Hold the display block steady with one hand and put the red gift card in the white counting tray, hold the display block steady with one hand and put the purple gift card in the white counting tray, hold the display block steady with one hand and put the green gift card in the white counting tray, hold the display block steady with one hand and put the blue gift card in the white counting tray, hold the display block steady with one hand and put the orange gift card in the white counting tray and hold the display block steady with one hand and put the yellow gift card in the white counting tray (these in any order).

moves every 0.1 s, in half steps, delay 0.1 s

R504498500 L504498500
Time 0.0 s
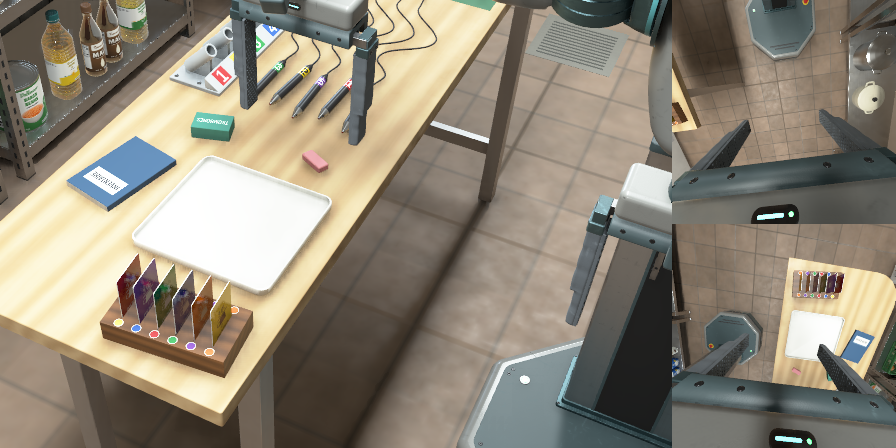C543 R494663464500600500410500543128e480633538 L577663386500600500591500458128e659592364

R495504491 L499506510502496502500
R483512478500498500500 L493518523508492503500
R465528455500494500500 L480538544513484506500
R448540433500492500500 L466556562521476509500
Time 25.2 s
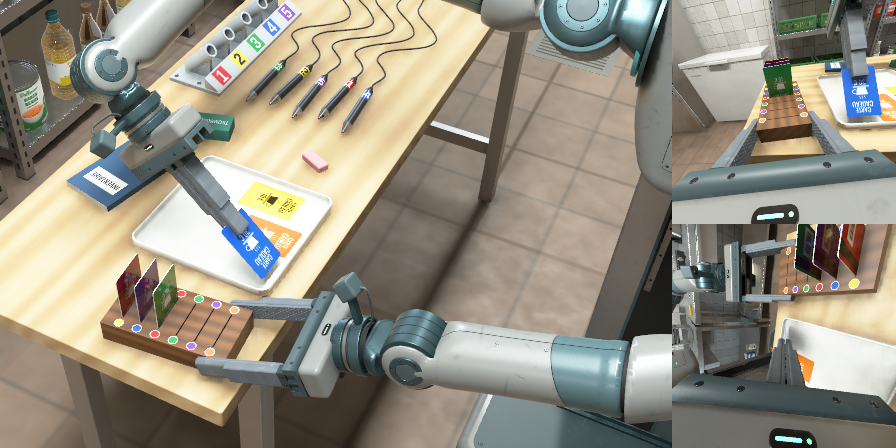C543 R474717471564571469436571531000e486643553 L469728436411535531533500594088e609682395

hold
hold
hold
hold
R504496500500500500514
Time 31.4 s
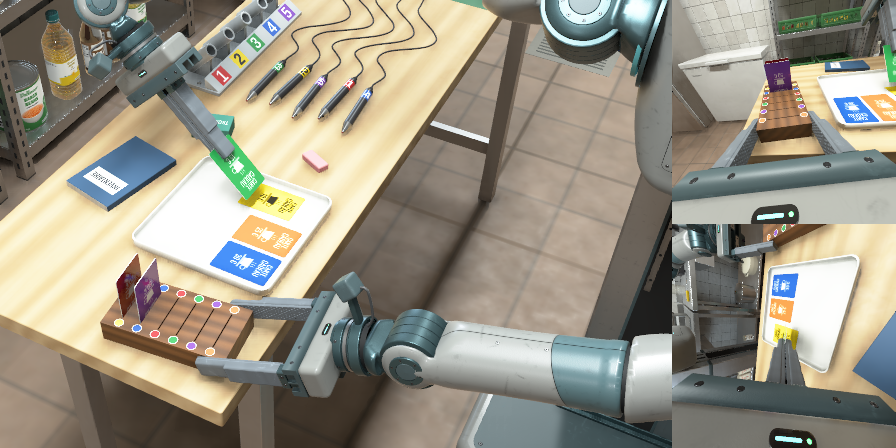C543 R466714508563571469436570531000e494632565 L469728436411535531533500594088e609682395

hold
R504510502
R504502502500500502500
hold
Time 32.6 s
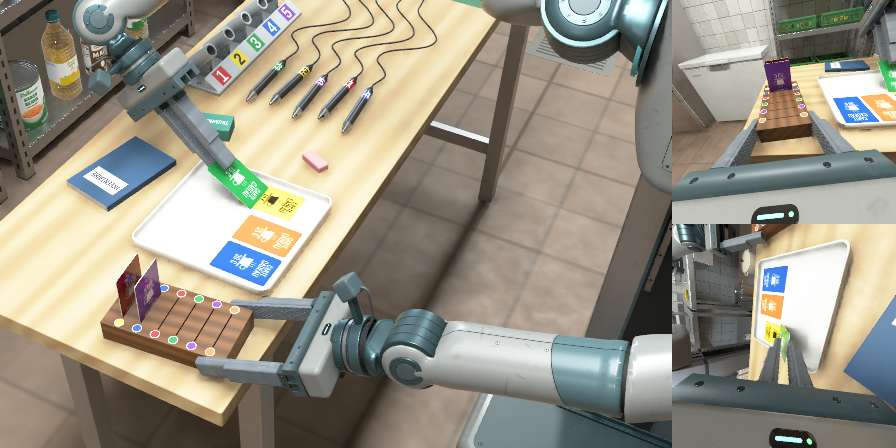C543 R464722510564570469437571530013e492636563 L469728436411535531533500594088e609682395

R467524518
R472510515502500502500
R480480512505498511500
R489454505508496519500
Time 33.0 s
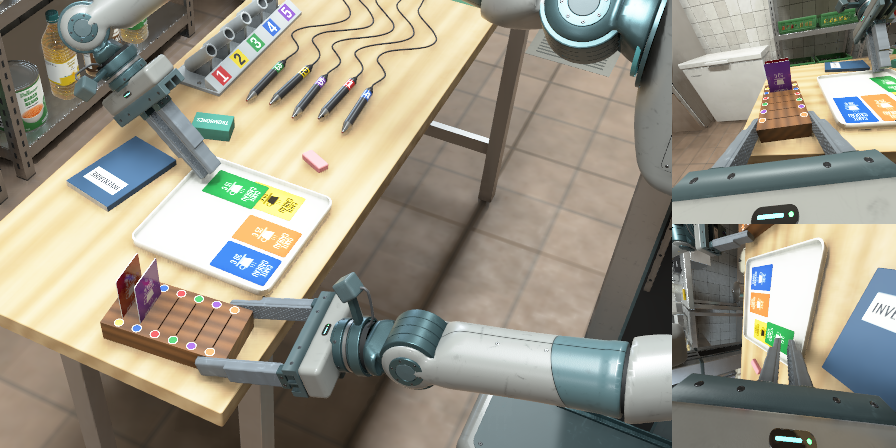C543 R459726512564570469437571531013e489641559 L469728436411535531533500594088e609682395

R497426494510496530500
R499414476514496536500e535446543
R495422443515496540500
R491440410515494538500
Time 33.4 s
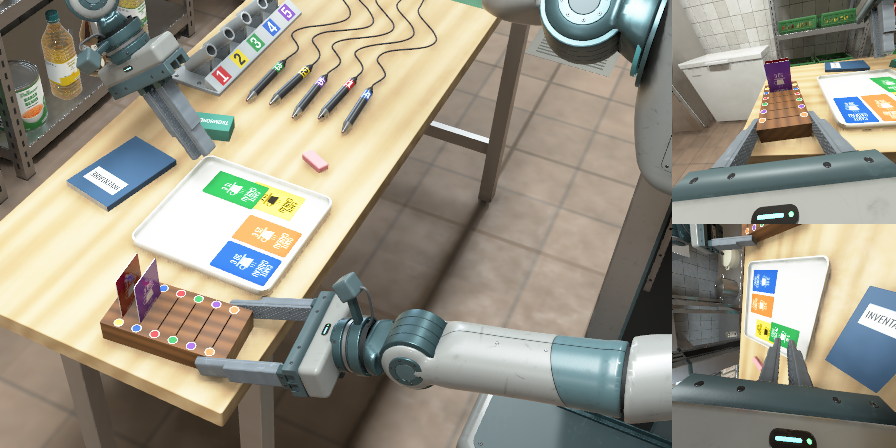C543 R457715511552582476425558533013e493633564 L469728436411535531533500594088e609682395

R488458384516494536500
R488470371514496536500
R490474370514496536500
R490474370512496536500
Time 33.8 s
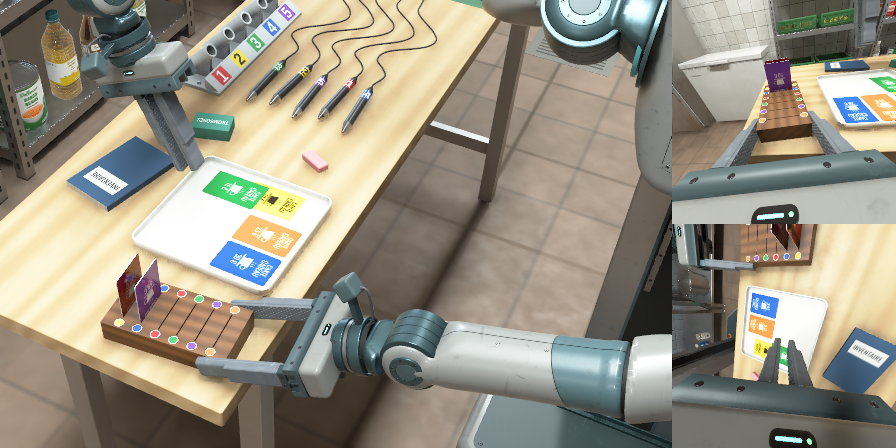C543 R455708492534593486414537535013e493633563 L469728436411535531533500594088e609682395

R492474370512496536500
R490474370512496534500
R490476370512496534500
R488478371512496532500e451610359
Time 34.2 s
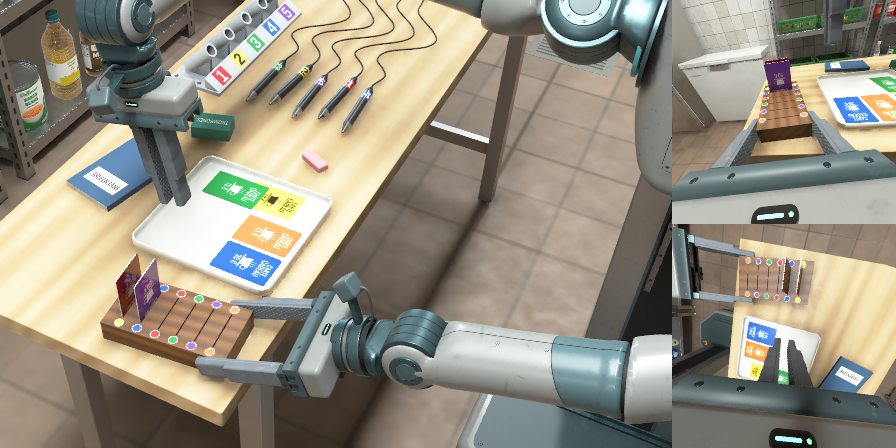C543 R453704468513599495407514534013e483648546 L469728436411535531533500594088e609682395

R485490377511496528500e463592360
R480506389508498519500e474574368
R481526409
R482540431
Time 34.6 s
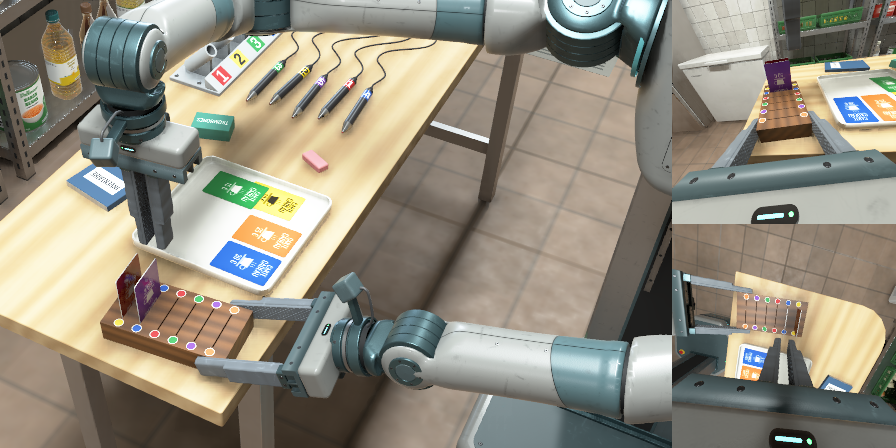C543 R450703451501600500406501533013e478659529 L469728436411535531533500594088e609682395

R489548458
R496548481
R500534496
R504518500
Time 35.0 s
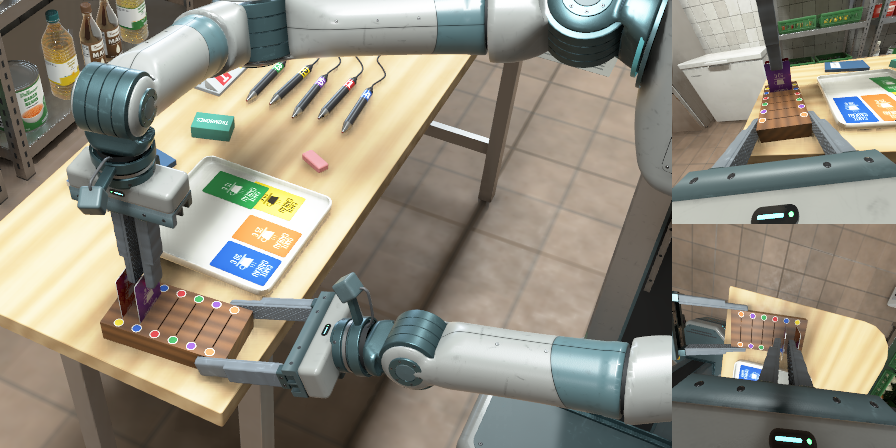C543 R448711443501600500406501533013e477665520 L469728436412535531533500594088e609682395

hold
hold
hold
hold
R502496502500500502487
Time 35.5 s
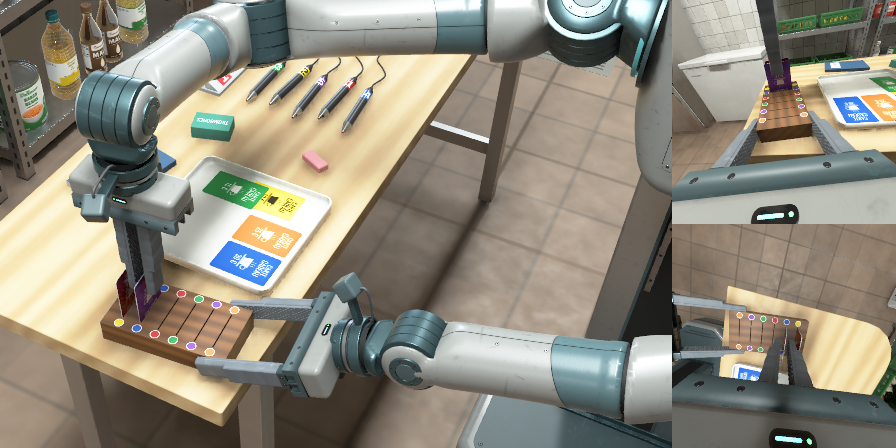C543 R448713443500600500406500533013e478666520 L469728436411535531533500594088e609682395

hold
hold
hold
R502490500
R504474500
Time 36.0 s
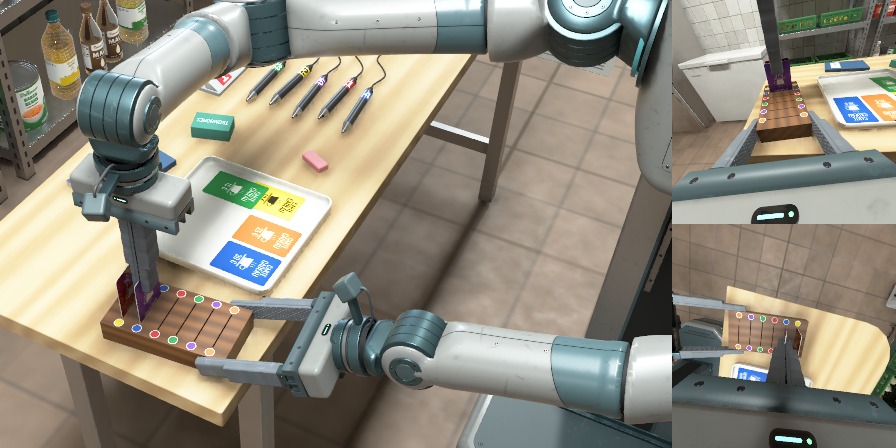C543 R448713443500600500406500533000e478666520 L469728436411535531533500594088e609682395

R504456500
R504438500e496482485
R505432511499500496500e496470498
R508442533496502487500
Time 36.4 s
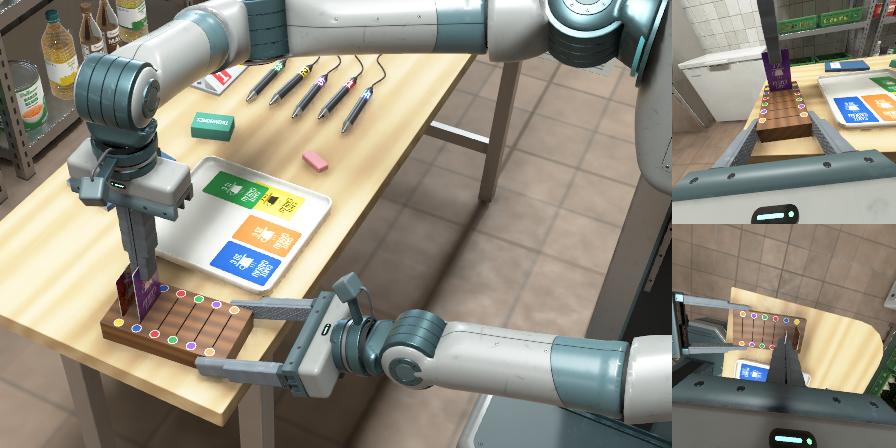C543 R448706443500600500406500533000e477665519 L469728436411535531533500594088e609682395

R515462560491502477500
R520486583486504466500
R524502598483504460500
R525510604483506458500
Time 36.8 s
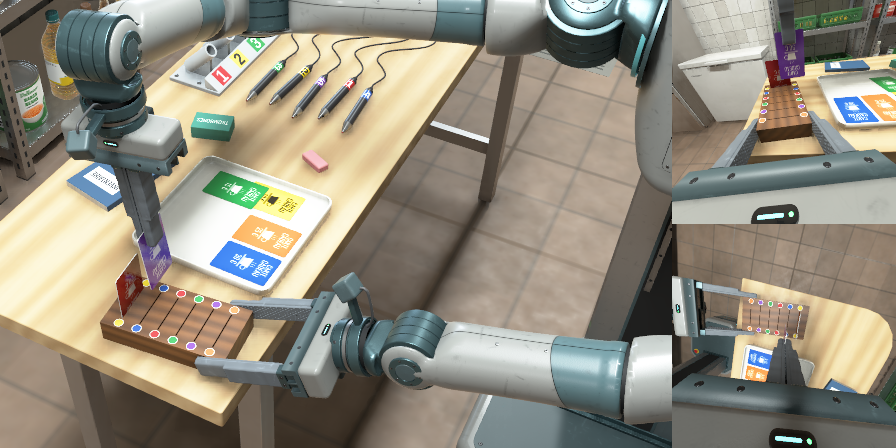C543 R450701453513599495407514534000e478659527 L469728436411535531533500594088e609682395

R527514604483506458500
R527516604483508458500
R527518604481508457500
R527520606481508457500
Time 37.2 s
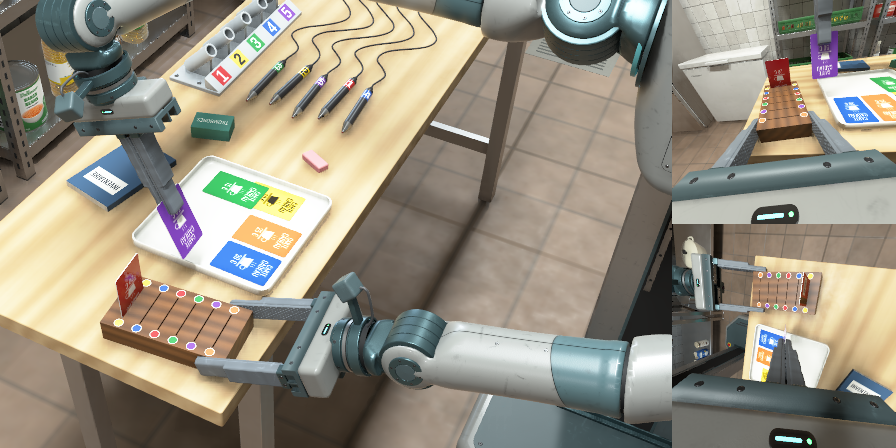C543 R454704470536592484415540535000e482650545 L469728436411535531533500594088e609682395

R529522604481506457500
R529528604483506460500
R527534592484506464500
R521542571489504472500
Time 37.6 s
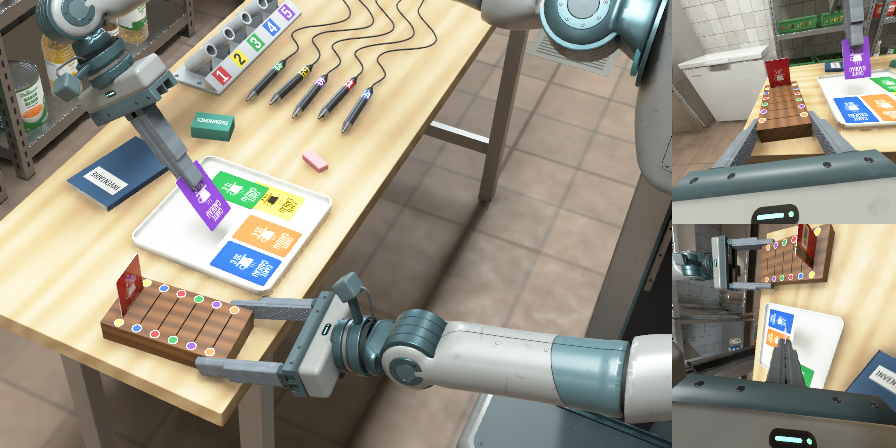C543 R458709487557578474429562532000e487640555 L469728436411535531533500594088e609682395

R516548546494502483500
R509550523497500492500
R507544511
hold
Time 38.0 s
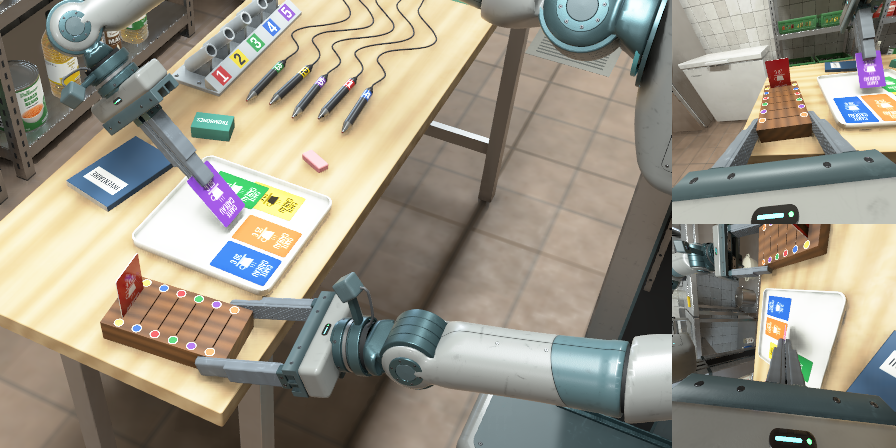C543 R460718495564570469436571530000e487640555 L469728436411535531533500594088e609682395

hold
hold
R504498500
hold
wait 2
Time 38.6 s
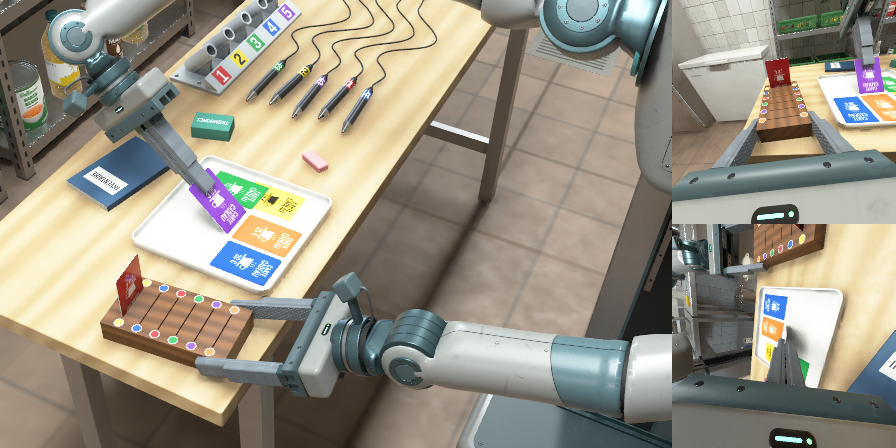C543 R460719495564571470436571530000e487641555 L469728436411535531533500594088e609682395

R502498500500500500514
R502498500500500500513
hold
hold
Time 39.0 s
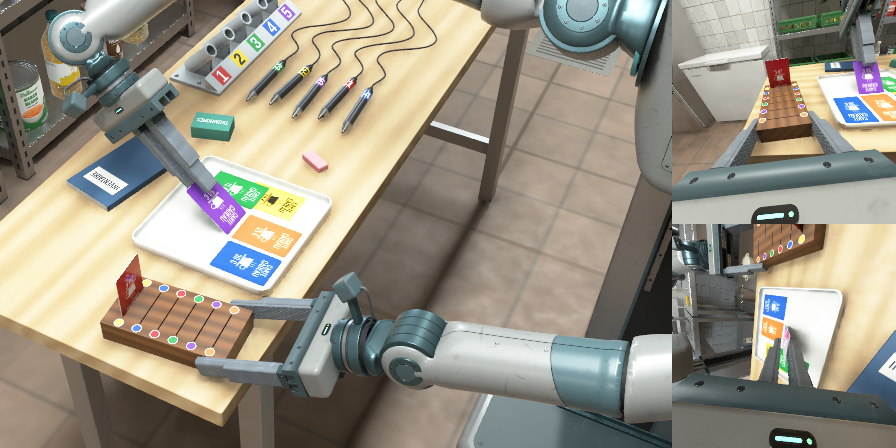C543 R460720495564571470436571530013e487641555 L469728436411535531533500594088e609682395

R498502504
R487514510
R474526517
R465534520
R466530518
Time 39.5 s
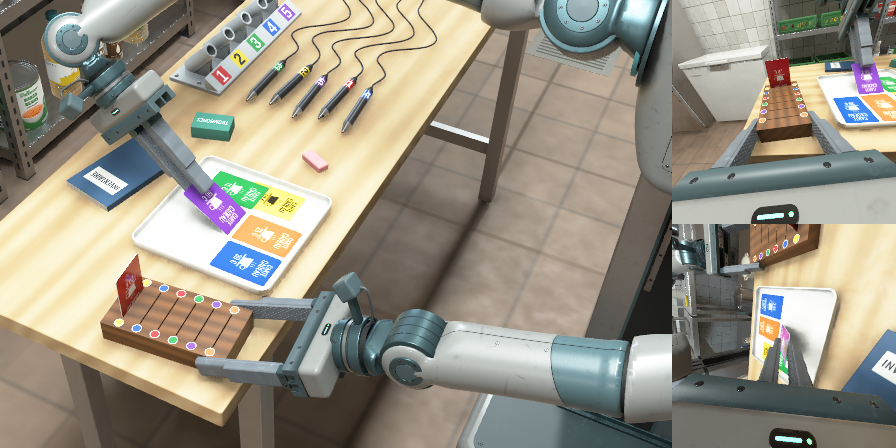C543 R458721496564570470436571530013e486643553 L469728436411535531533500594088e609682395

R470518516
R476496513503500504500
R487468508506498513500
R494440501509496523500
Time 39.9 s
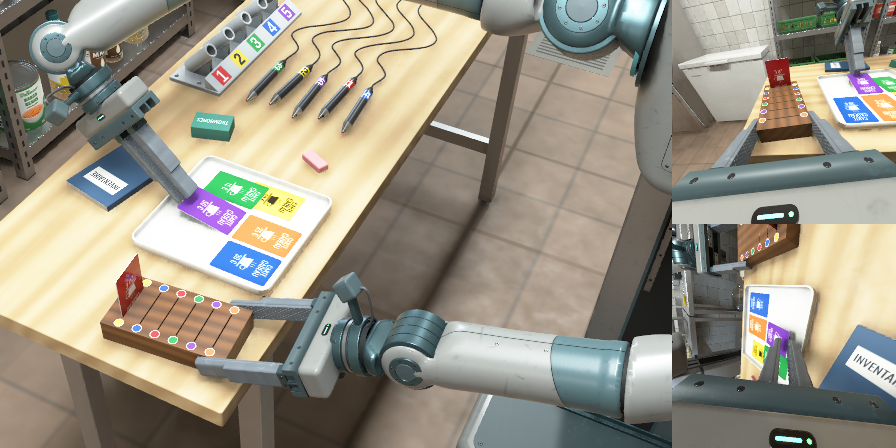C543 R452725499564571470436571530013e484649550 L469728436411535531533500594088e609682395

R497418490512496534500
R496416467515496540500e522452537
R494428439517494542500
R491446410517494544500
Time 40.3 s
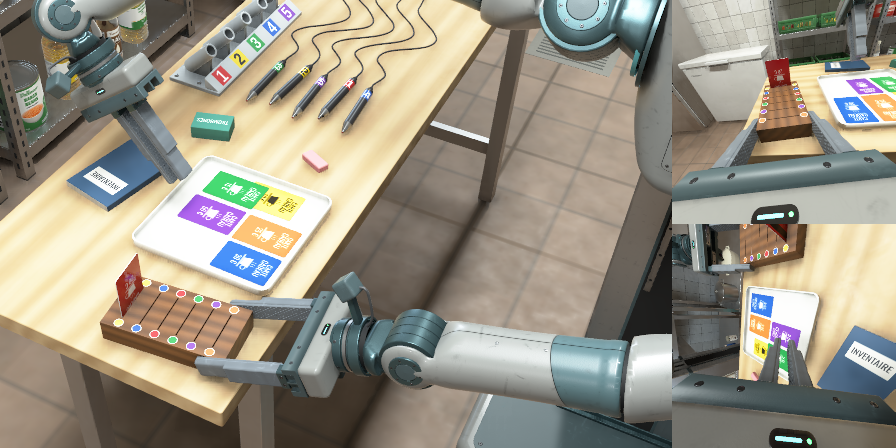C543 R451715497552582476425558533013e487640556 L469728436411535531533500594088e609682395

R487460392517494544500 L504496502500500502500
R488466384517494544500
R489468382517494542500
R489468382517494542500 L506496503
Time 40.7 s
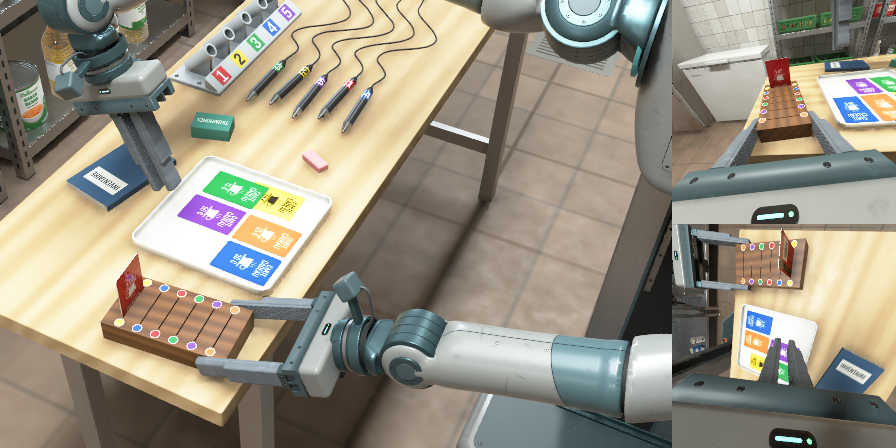C543 R449707481531594487412533535013e486642553 L469728436412535531533500594088e609682395

R487470381515494542500
R484478383513496538500
R482494389510498530500
R480514401506498519500
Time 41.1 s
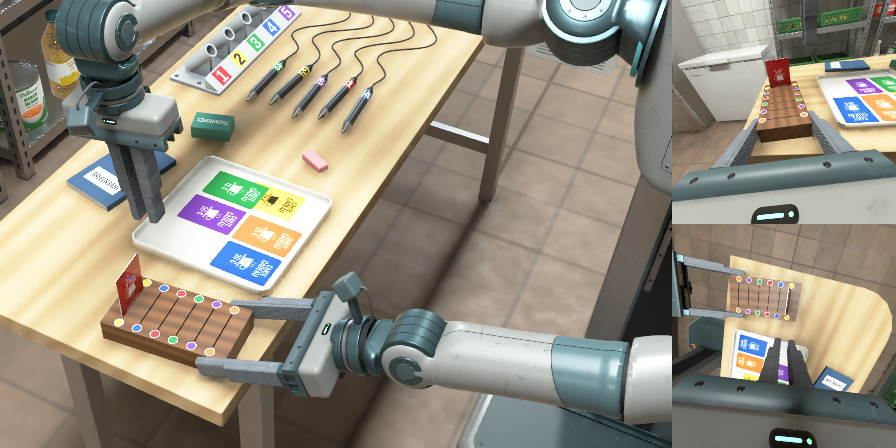C543 R446703462508600497406509534013e480656537 L469728436412535531533500594088e609682395

R482532421
R487544446 L505496505
R494548471
R498542488
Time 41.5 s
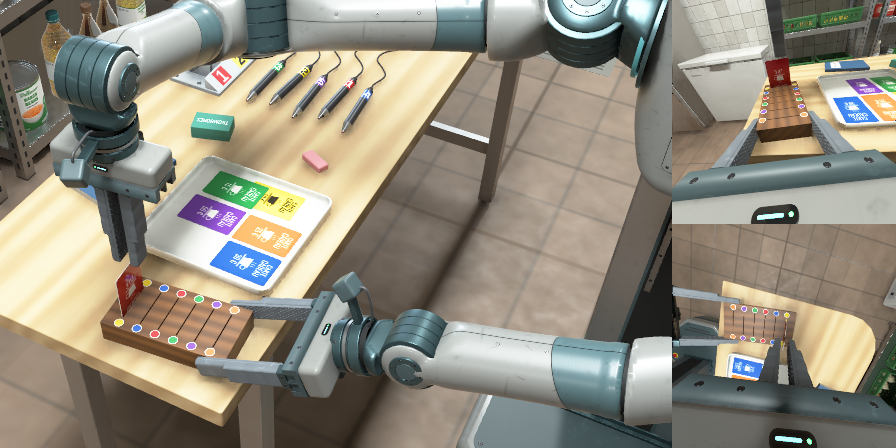C543 R442707447500600500406500533013e477664521 L469728436412535531533500594088e610683395

R500526498
hold
L506496503
hold
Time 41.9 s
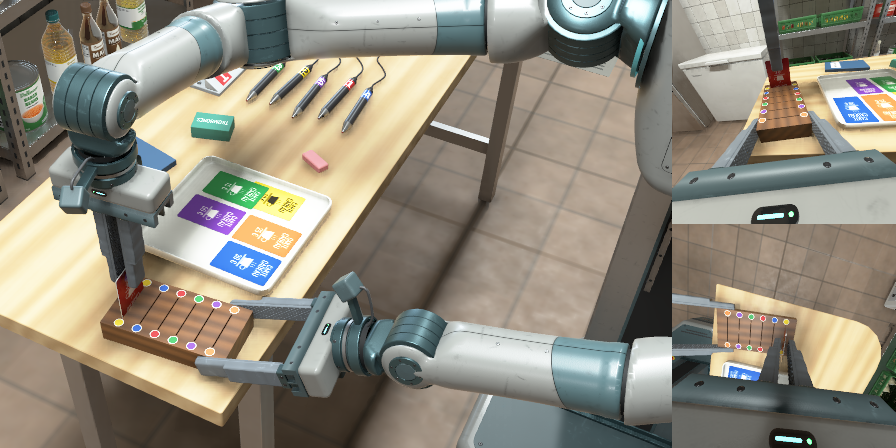C543 R442713445500600500406500533013e478666520 L469728436411535531533500594088e610683395

hold
hold
R504496500500500500487
hold
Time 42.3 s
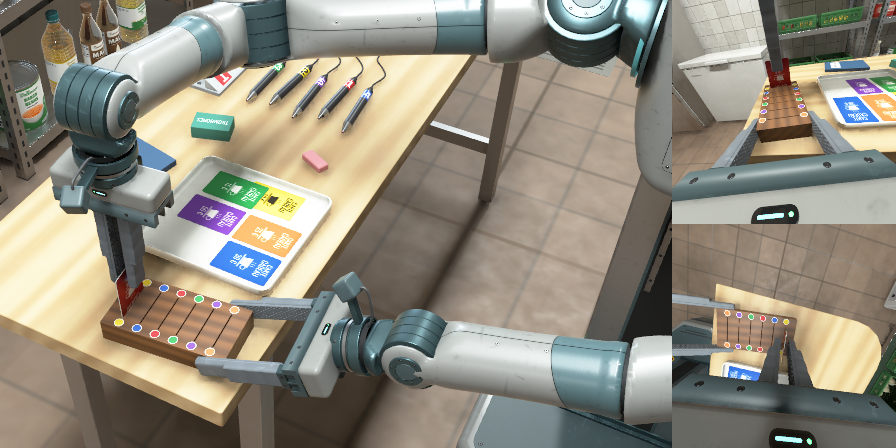C543 R442713445500600499406500533013e478666520 L469728436412535531533500594088e609682395

hold
hold
hold
R502482500
R502466500
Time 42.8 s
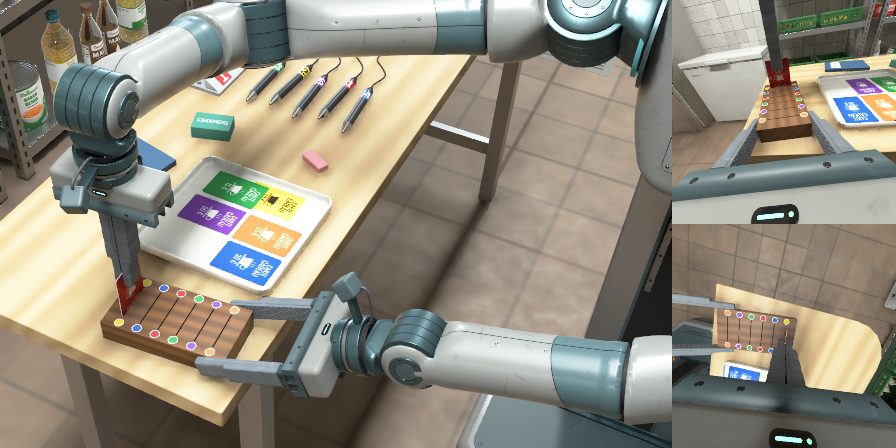C543 R442713445500600500406500533000e478666520 L469728436412535531533500594088e609682395

R502444500e496480485
R504432502e495470489
R508436517497502492500e496466501
R512450532494504483500e499472520
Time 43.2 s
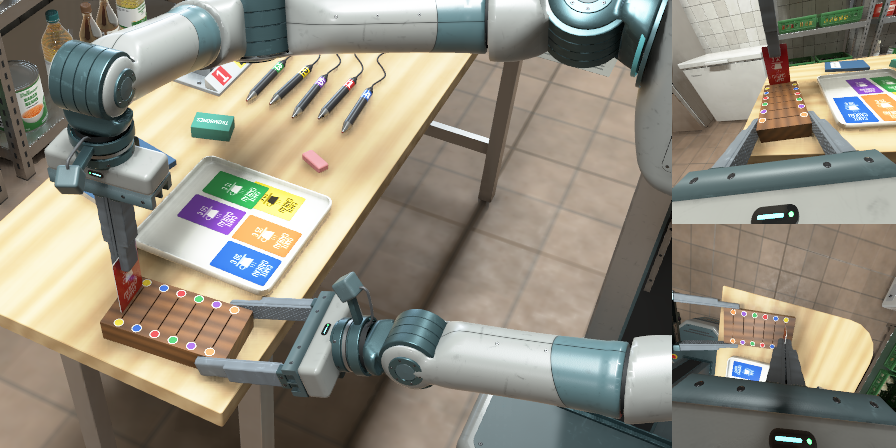C543 R442704445500600499406500533000e477663519 L469728436412535531533500594088e609682395

R518476551489504472500
R520496563486504464500
R524508569483506460500
R525514574483506458500
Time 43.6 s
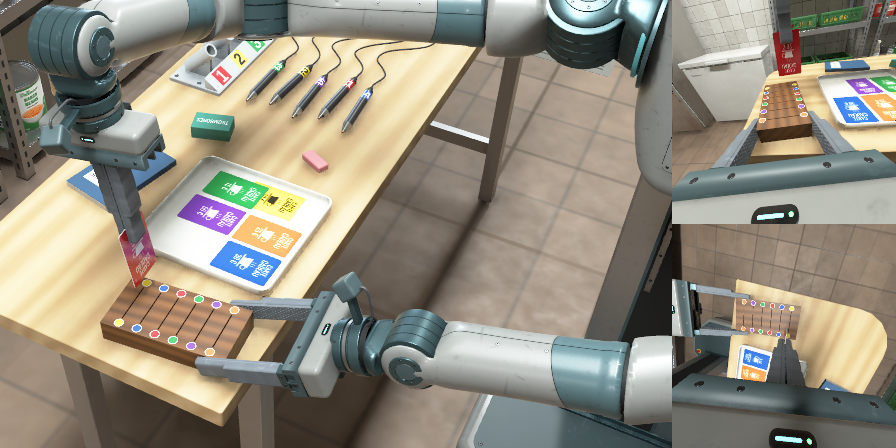C543 R444701454516599494408517534000e477659525 L469728436412535531533500594088e609682395

R525516572481506457500
R527518572483506458500
R527520572483506458500
R527522572483506458500
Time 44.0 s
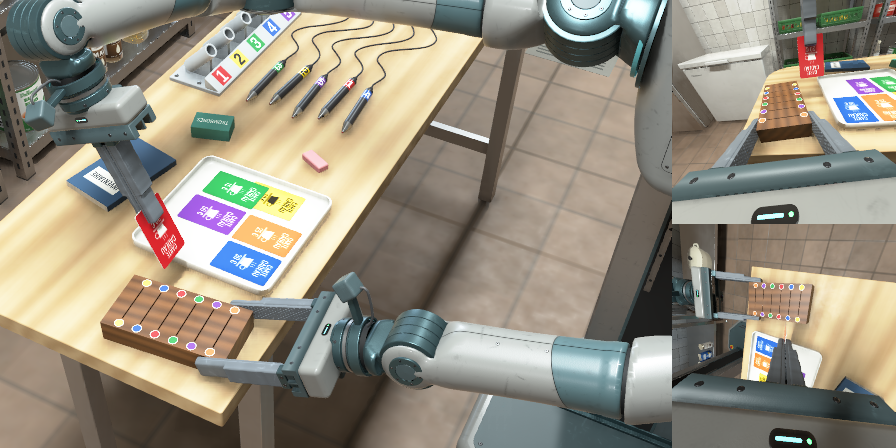C543 R448704465539591483416542534000e480656537 L469728436412535531533500594088e609682395

R529526572483506460500
R528530570483506460500
R523540559486506468500
R519548545491504477500
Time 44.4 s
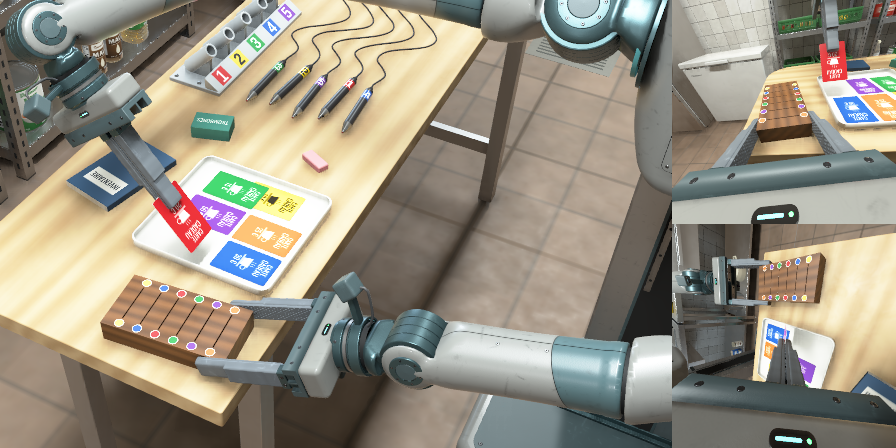C543 R452709477558577473430564532000e482652545 L469728436412535531533500594088e609682395

R513550526496502487500
R509548511
R505534505
R504518502500500500500
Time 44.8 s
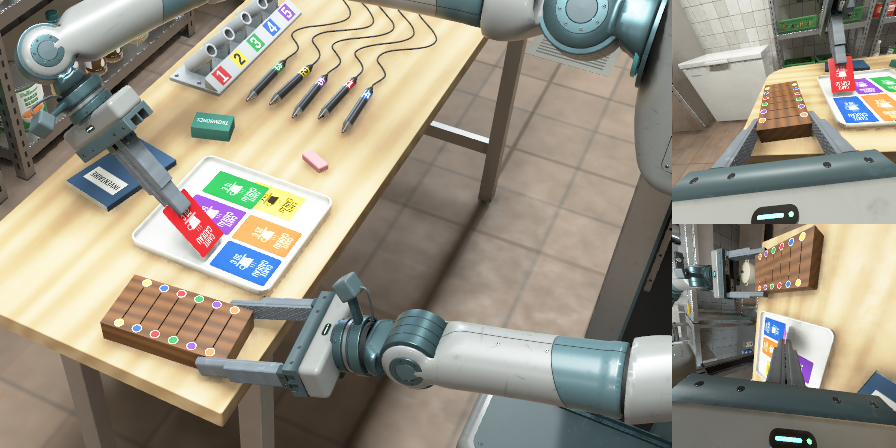C543 R454718481564571470436571530000e482652545 L469728436412535531533500594088e609682395

R504504502
hold
hold
R504496500500500500514
R504496500500500500513
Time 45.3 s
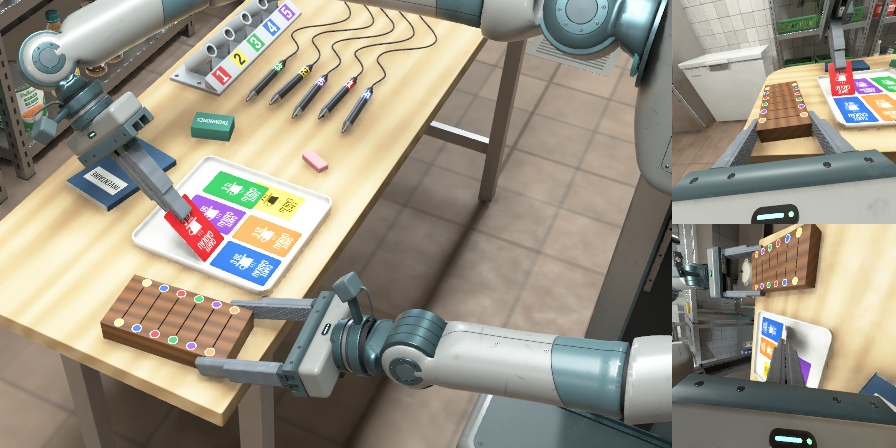C543 R454719481564571470436571530000e482653545 L469728436412535531533500594088e609682395

hold
hold
R502498502
R491508507
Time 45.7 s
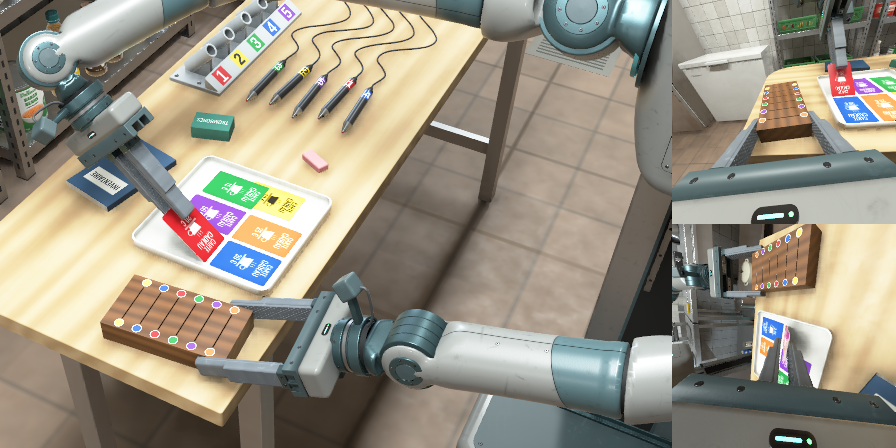C543 R454719481564571470436571531013e482653545 L469728436412535531533500594088e609682395

R478522513
R467532518
R465534520
R467524518
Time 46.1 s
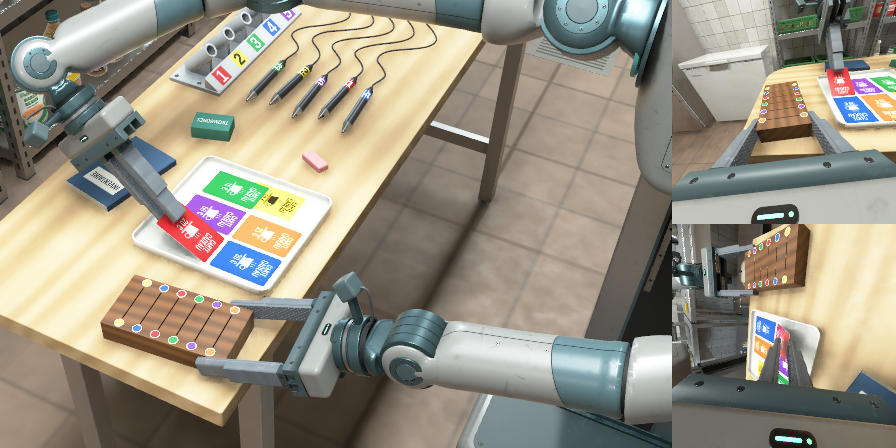C543 R449723483564570469436571530013e482657542 L469728436412535531533500594088e609682395

R474510515
R483484510503498508500
R493456507508498517500
R499430506511496528500
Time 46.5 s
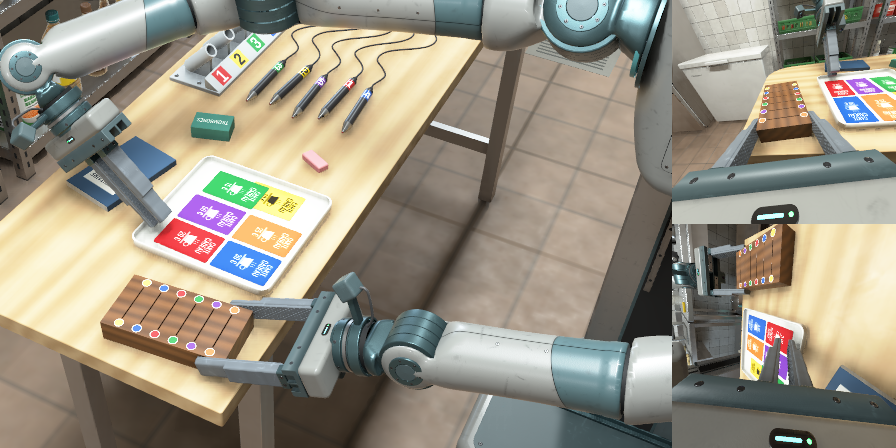C543 R445724485563572470435570531013e480662537 L469728436412535531533500594088e610682395

R501412504514496536500
R502408502515494540500
R502412500515494540500
R502420500515494540500
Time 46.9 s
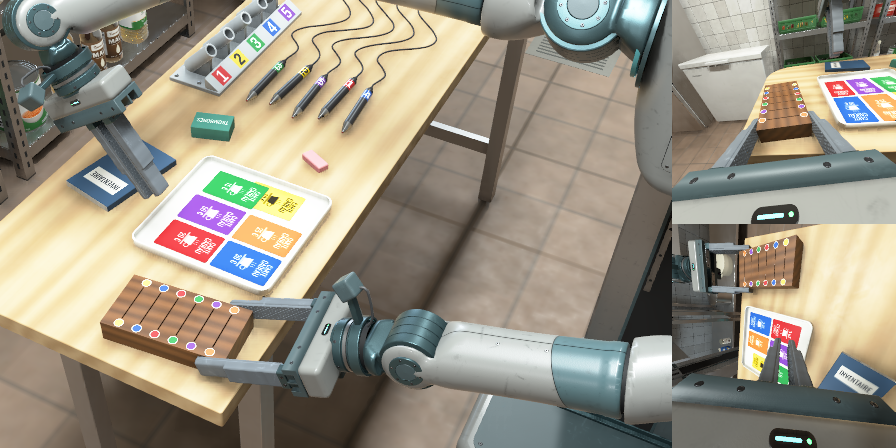C543 R444711486548585478422553534013e483650546 L469728436411535531533500594088e609682395

R502426500515496540500
R504430502515496540500
R504432500515496538500
R504444500512496532500
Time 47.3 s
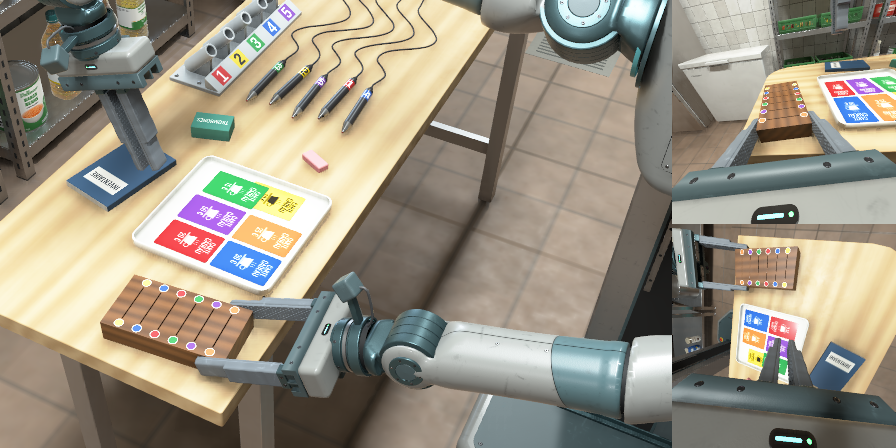C543 R444699486527595488411530535013e486641553 L469728436411535531533500594088e609682395

R504458500509496523500
R502474502504498515500
hold
hold
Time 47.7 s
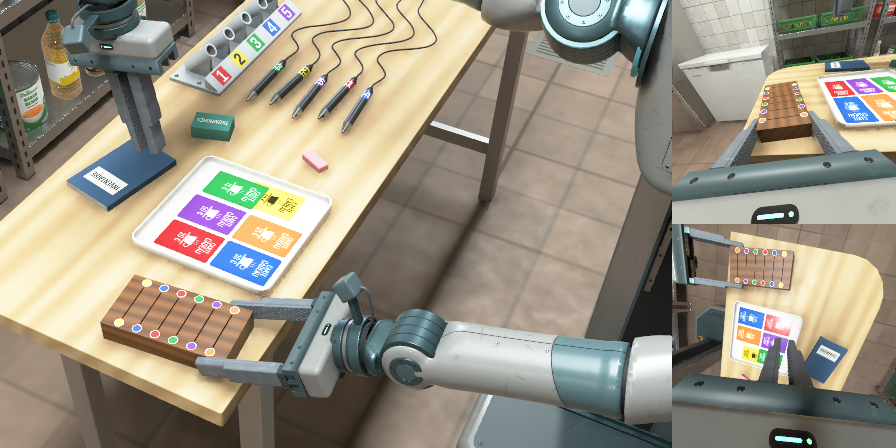C543 R444693486514599493408515535013e488637556 L469728436411535531533500594088e609682395

R504498500500500500500
R504498500
hold
R504498500500500500540 L506496503500500502526
R504498500500500500540
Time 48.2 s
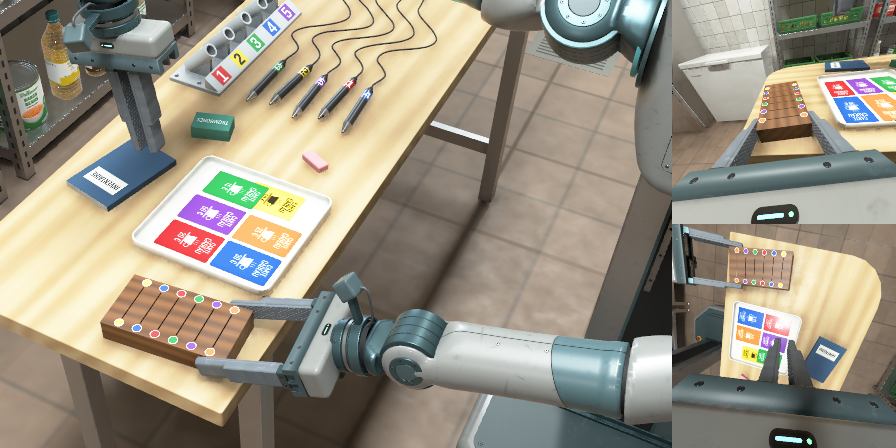C543 R444693486514599493408515535013e488637556 L469728436411535531533500594088e609682395

R504498500500500500540
R504496502500500500540 L506496503500500500500
R502496502500500500540
R502496502500500500531
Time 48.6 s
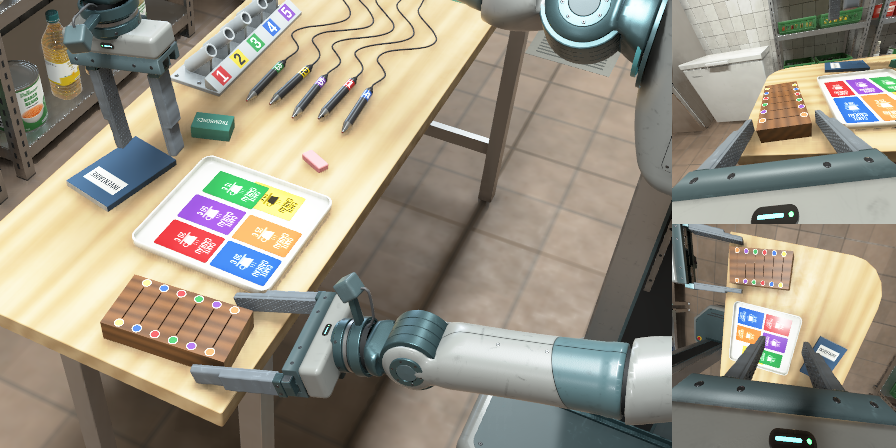C543 R444693485514599494408516535083e488637556 L469728436411534531533500594114e610683395

hold
R504498500
L516494502
L537486495
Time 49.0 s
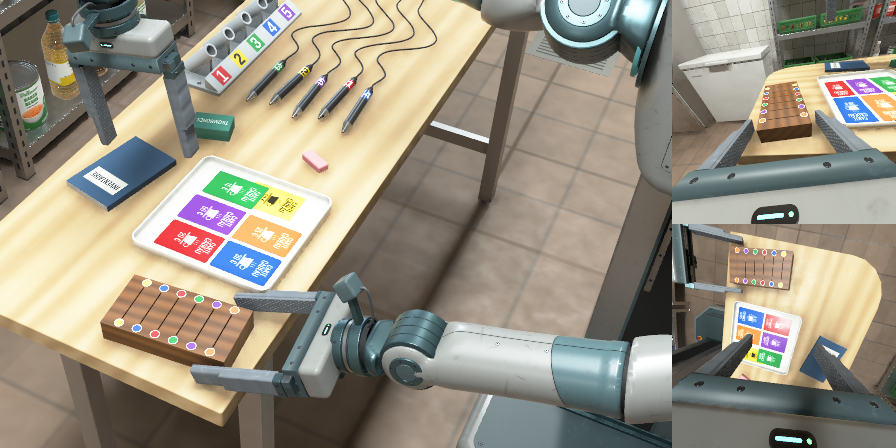C543 R444693486514599494408516535114e488637556 L469728436411534531533500594114e609682395

L565476484
L592462471e587552434
L611454464e600540424
L620450461e602526422
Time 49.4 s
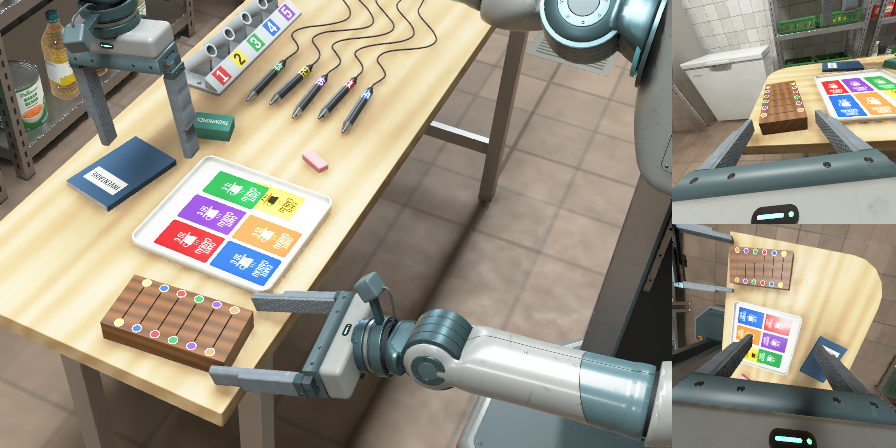C543 R444693486515599494408516535114e488637556 L477725433411535531533500594114e619691389

L609456465e593514431
L586466474e571504448
L556476485
L531486496
